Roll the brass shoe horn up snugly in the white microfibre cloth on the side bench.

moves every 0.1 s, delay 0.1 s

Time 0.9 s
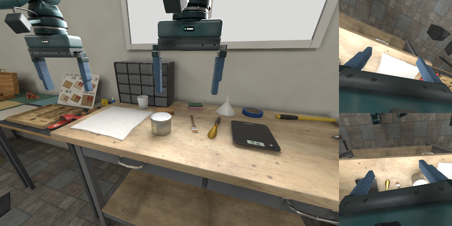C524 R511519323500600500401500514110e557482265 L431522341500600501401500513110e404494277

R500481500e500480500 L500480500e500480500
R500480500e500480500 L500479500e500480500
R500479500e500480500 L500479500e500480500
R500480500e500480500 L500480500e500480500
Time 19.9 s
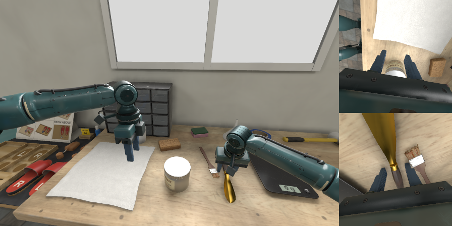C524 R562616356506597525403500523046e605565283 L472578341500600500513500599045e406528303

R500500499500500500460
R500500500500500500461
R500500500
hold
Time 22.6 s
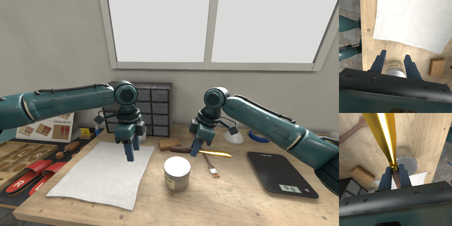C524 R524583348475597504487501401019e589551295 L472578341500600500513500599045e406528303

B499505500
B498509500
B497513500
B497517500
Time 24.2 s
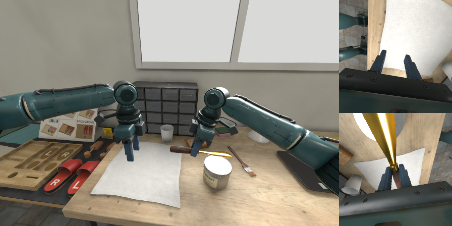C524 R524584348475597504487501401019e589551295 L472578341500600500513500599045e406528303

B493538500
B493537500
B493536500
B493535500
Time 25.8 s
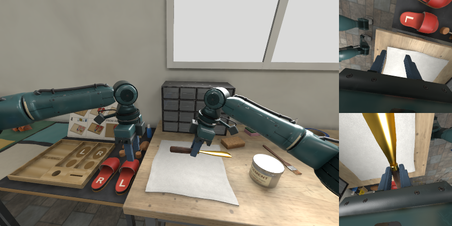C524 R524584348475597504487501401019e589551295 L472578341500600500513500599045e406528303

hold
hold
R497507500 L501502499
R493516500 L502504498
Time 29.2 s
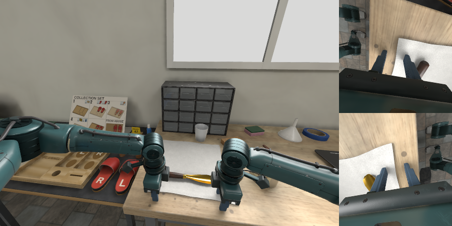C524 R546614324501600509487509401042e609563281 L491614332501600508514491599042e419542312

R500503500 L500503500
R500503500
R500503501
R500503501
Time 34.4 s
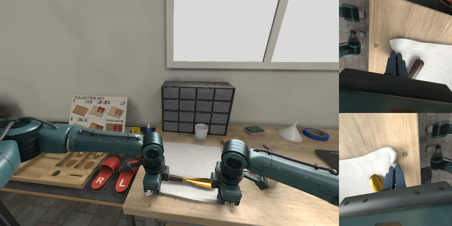C524 R545615323501600509486509401004e609563280 L491613331502600509514491599003e418542311

R496497464 L495497464
R496497465 L495496465
R497496472 L497496473e496494498
R498495482498499499500 L498495483
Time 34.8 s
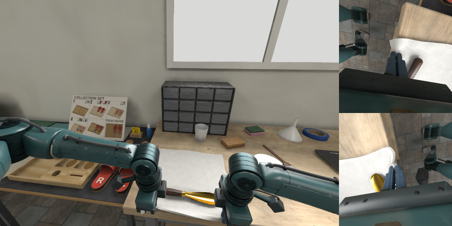C524 R543613308501600510486510401004e613564277 L489612316502600509514490599003e414542310

R500491493496499500500 L499492493497500501500
R501487503495500500500 L500488503495499501500
R503482513492500501500 L501482513492500501500
R503479521489500501500 L502479521490500501500
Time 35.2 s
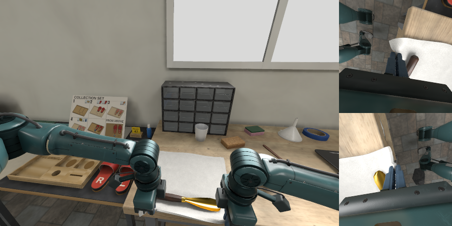C524 R544607308500600502486502401004e612562278 L489606316500600502514497599003e414538309

R503483526488500502500 L503484527488500502500
R504490530487500502500 L504492530487500502500
R505500530487500502500e482492516 L504502530486500502500
R504508528487500501500e481490516 L503509528487500502500
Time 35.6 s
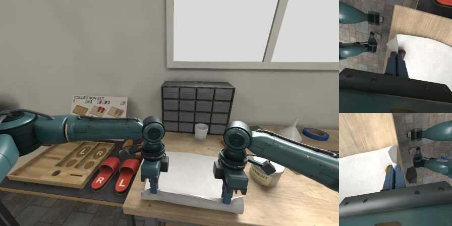C524 R545602318498599484487484402004e608559283 L491601327498599486513514598003e418538311

R503515524489500501500e481496514 L502515523489500502500
R503518519491500501500e483502511 L502518518491500501500
R502516512494500501500 L501515511493500501500
R501511506496500501510 L500511506495500501510
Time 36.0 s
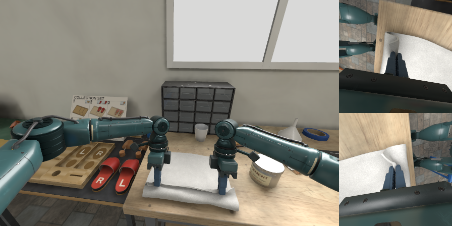C524 R546609328496595468488467406004e599558289 L492608336496595468513532594003e430545315

R501506502498500500500 L500506503
hold
hold
R500500500500500500509 L500500500500500500509
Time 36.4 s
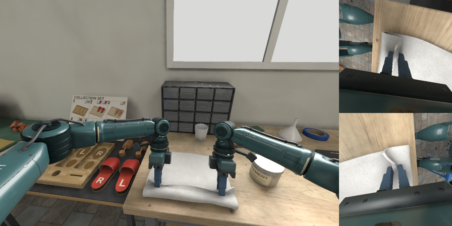C524 R547611329496594466488466407014e598559290 L492610337496594466513534593013e431546315

R500498503 L500498502
R500494505500500500506 L501495504500500500506
R500489504503500499500 L501489505503500500500
R500483502507500499512 L501483503507500499512
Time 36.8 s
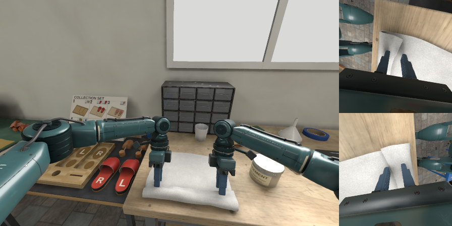C524 R547609330496594466487466407028e597558290 L492608338496594466513534593028e432546315

R500474497515500498500 L500473497516500498500e481476495
R500469492522500497512 L498468493523500497512e471468490
R500476489522500497500 L497476491522500497500e472476489
R501488489519499497521 L496489491519501498521
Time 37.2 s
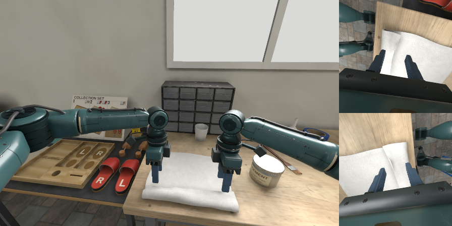C524 R547598328499600491487491401049e604553287 L491597337499600492514508599049e424537313

R502494490523495493500 L492495490524505500500
R500493489529488487523 L489495489532511504523
R492496494527475477500 L488497494532523514500
R485502504520466467514 L489502503529532525514
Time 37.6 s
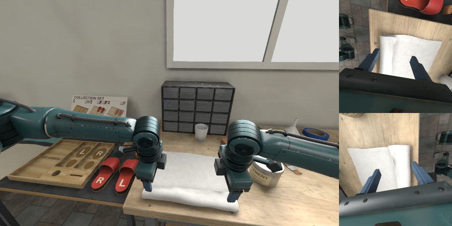C524 R546594324516592535510533406081e609549284 L487594333495592538533466588081e416529309

R480505512515462462500e459483529 L491506509526536531500e525485506
R478504513514461460509e456480526 L493506510525537532509e527485505
R477503512514461460500e457481521 L494503509525537532500
R475504512514461460508e456483517 L495503508525537533509
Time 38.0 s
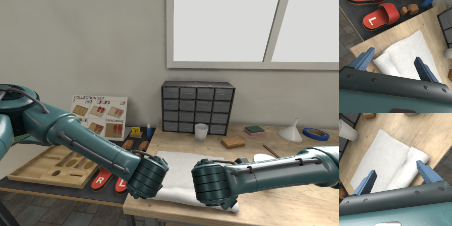C524 R536595329533565569576525440099e591540294 L484596336489565575587469539099e426523310

R473504512514462460500e456481514 L497504508525536533500e516505507
R473505510513464463503 L499505506524534530503e499521508
R479509506509473472500 L499510501517526522500e491528505
R486513501506483483500 L499513497511516513500e493525503
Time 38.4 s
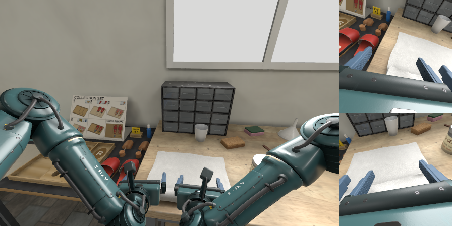C524 R524599332517535592598483488110e573534299 L483599338508535593599507488110e428530313

R494512498503492493500 L501512497506508506500e497521502
R499510498 L501509498e497516501
R500505499 L500504499500500500500e497509500
Le500502500
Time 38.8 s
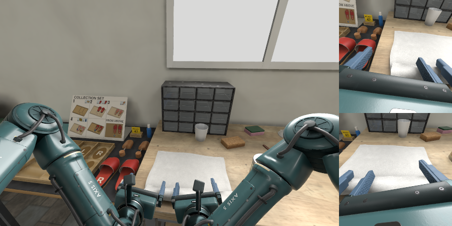C524 R523602332513531594597477495110e570536300 L483603337513531594597513482110e427536313

hold
hold
hold
R500503498500500499500 L500504499e498507500
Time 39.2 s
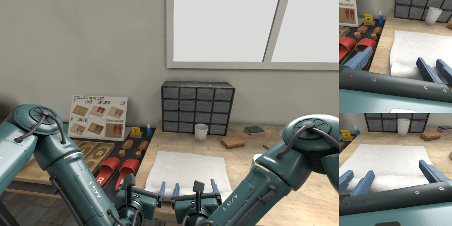C524 R523603332513531594597477494110e570536300 L483603337513531594598513482110e427536313

R500506496 L499508497e496514500
R499508496 L499510497e496516500
R499508498 L499511499e496514500
R501501504 L500511507e493513498
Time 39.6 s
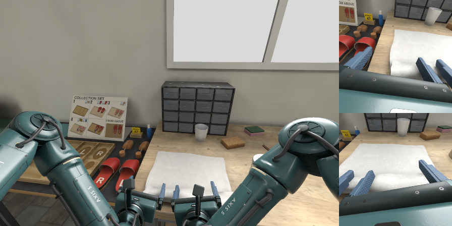C524 R522604331513530594597478494109e569538301 L483605337513529595598511483109e425541314

R502494510 L501512516e488512497
R502492513 L501512521e488513497
R501493512 L501511521e490512496
R501499510 L502512521e493513497
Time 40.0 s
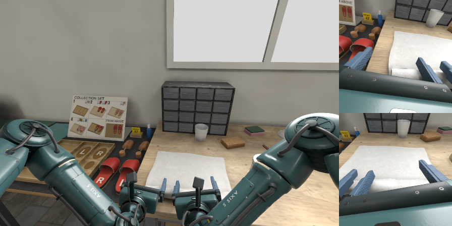C524 R523602335513531594597477494110e571535300 L484606345514530595598509483109e418546312

R501505508 L502511521e493513497
R502510507 L501511521e495514497
R501512508 L501510521e496512498
R502512513499500500500 L500504519
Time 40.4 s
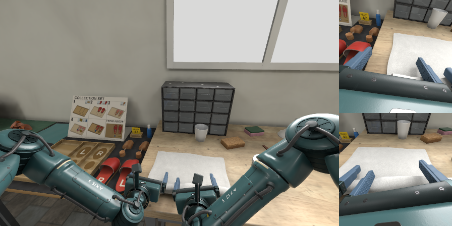C524 R524603339513530595597477493109e571536300 L486607352515531594598509482110e415550310

R503513517 L499496514
R503513519e506508500 L499491504
R503511519e510512499 L499488493
R503511519497499496500e512515499 L499492488
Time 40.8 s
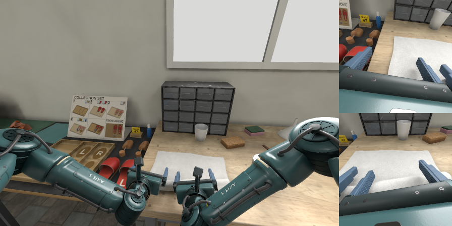C524 R525605346513530595598480493109e573538300 L485604355513531594598512482110e413549309

R503509520e510515499 L498499490
R503508521e507512499 L499506497
R503507520e504510500 L500512503
R502505513e503507500
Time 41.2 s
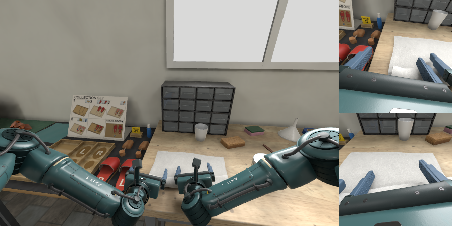C524 R526606355513532594597479494110e578542299 L485603353513530595598512483110e413548310

Re499503500 L500509500
R501503501
hold
hold
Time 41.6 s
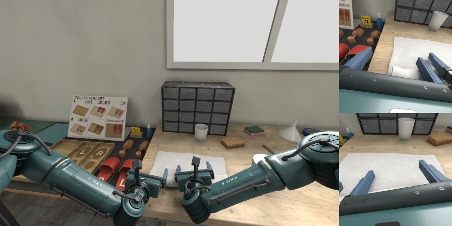C524 R526607357513532594597478494110e579545299 L485604353513529595598510483110e413550310

R502498504 L501509506
R502493505 L502510514
R500488498 L502511518
R498487488 L502510518
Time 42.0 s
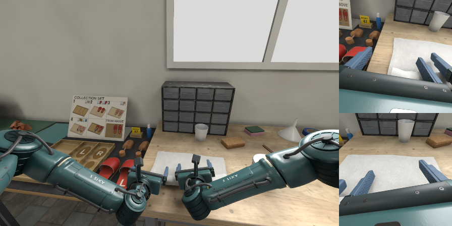C524 R526605358514531594597477494110e580544299 L486605357514530595598510483109e414550310

R498492484 L502510518
R498499486 L501510520
R499507494 L502511520
R500512503 L502510519
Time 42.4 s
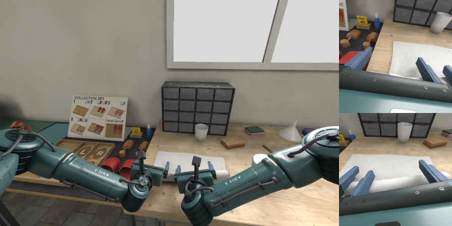C524 R526602352514531594597477494110e580542299 L487606365515531594598509482109e414550310

R502512512 L501504516
R503512517 L500496512
R504512520 L500490502
R505512521 L499488493e499490500
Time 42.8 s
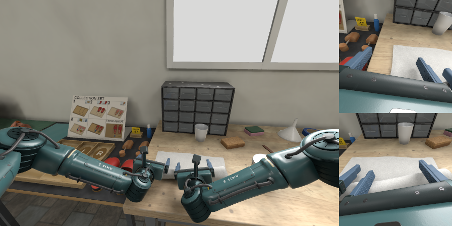C524 R526604359513530595598480493109e580543299 L487604369513531594598512482110e416548311

R506512521 L498493489
R505511521 L498500490
R504509520 L499507496
R504507519 L500510502
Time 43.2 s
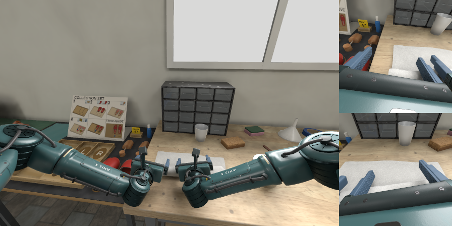C524 R527606367513531594597479493110e580545299 L487603365513531594598513482110e415547310

R503505513 L501509504
R503504506500500498500
hold
hold
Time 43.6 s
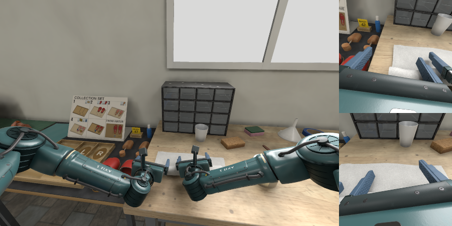C524 R528607371513532594597478494110e579545299 L487604367513530594598512483110e416548311

R502499505e496496501 L501508507
R503494507 L502509515
R501489499 L502509519
R499487489 L502509520
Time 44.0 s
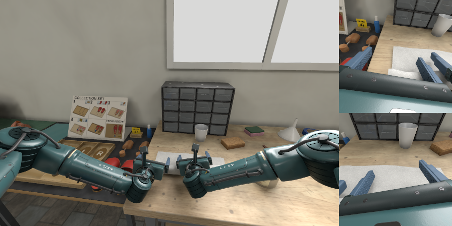C524 R528605372513532594597477494110e579544299 L488605371514530594598511482109e416549311

R498492485 L502510521
R499500488 L502510521
R499507496 L502511521
R500512504 L502510520
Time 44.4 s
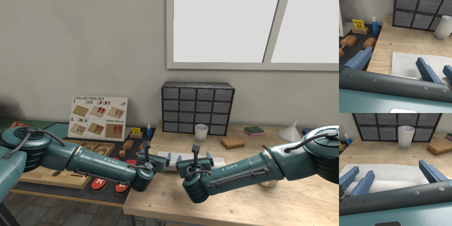C524 R528602366514531594597477494110e580541299 L489605379514531594598510482109e418549312

R501512512 L501503517
R502512517 L500495513
R503511520 L499488503e503489502
R504510521 L499486493
